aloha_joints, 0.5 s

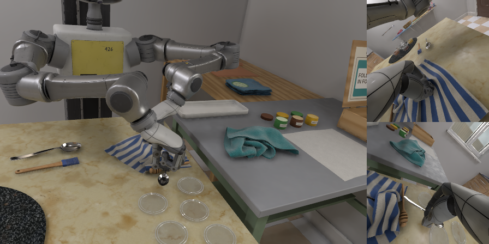R joints 83 29 -58 68 86 -64 -6, 787 13 807, 0 0 -100, 52 86 0, 0, tips 19 45 122, 19 58 123, 7 47 72, -11 45 64. L joints 84 60 -76 117 100 -47 -8, 582 66 775, -1 0 -100, -18 98 0, 0, tips 18 -47 134, 24 -55 136, 6 -52 133, -11 -51 131. Torso joints 464. Base. Camera 1307 -284 1245, -76 48 -44, 48 87 13
[1.470, 1.039, -1.331, 2.040, 1.747, -0.826, -0.133, 0.00, 0.018, -0.047, 0.134, 0.024, -0.055, 0.136, 0.006, -0.052, 0.133, -0.011, -0.051, 0.131, 1.450, 0.511, -1.021, 1.193, 1.498, -1.119, -0.098, 0.00, 0.019, 0.045, 0.122, 0.019, 0.058, 0.123, 0.007, 0.047, 0.072, -0.011, 0.045, 0.064, 0.464, 0.000, 0.000, 0.000]

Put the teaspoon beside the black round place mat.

[1.472, 1.043, -1.329, 2.044, 1.750, -0.832, -0.131, 0.00, 0.020, -0.066, 0.126, 0.021, -0.040, 0.130, 0.006, -0.050, 0.132, -0.011, -0.051, 0.131, 1.443, 0.543, -1.026, 1.242, 1.466, -1.116, -0.018, 0.00, 0.019, 0.048, 0.120, 0.019, 0.056, 0.122, 0.007, 0.047, 0.073, -0.011, 0.045, 0.065, 0.463, 0.000, 0.000, 0.000]
